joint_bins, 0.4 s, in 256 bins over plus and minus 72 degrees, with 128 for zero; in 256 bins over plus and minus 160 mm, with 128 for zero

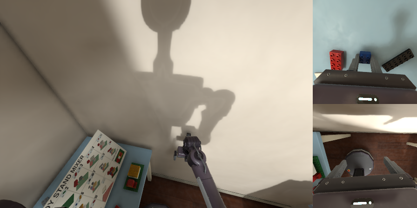R joints -4 1 -15 97 6 -93 9, 421 -139 148, 0 0 -100, 0 -100 0, 110. L joints -44 69 -70 69 25 4 61, -138 528 20, 0 0 -100, 40 92 0, 30. Torso joints 915. Base. Camera 134 12 872, 73 7 -68, 10 -99 0

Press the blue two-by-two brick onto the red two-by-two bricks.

128 128 128 128 128 128 128 255 122 146 129 160 133 113 130 43 128 128 128 128
